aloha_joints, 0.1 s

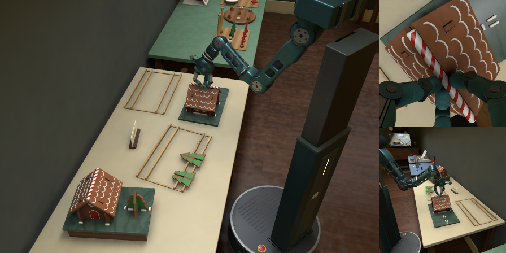R joints -15 21 104 29 -95 141, 485 167 167, 0 0 -100, -42 -91 0, 9, tips 0 -11 150, 16 9 153, -8 4 153. Torso joints 812. Base. Camera -675 1157 1284, 58 -45 -68, -61 -79 0
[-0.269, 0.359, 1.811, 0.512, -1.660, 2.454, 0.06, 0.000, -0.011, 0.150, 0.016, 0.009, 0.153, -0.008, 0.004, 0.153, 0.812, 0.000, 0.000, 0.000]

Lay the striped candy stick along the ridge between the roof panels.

[-0.268, 0.355, 1.803, 0.512, -1.650, 2.447, 0.00, 0.000, -0.010, 0.150, 0.007, 0.005, 0.149, -0.001, 0.001, 0.149, 0.812, 0.000, 0.000, 0.001]
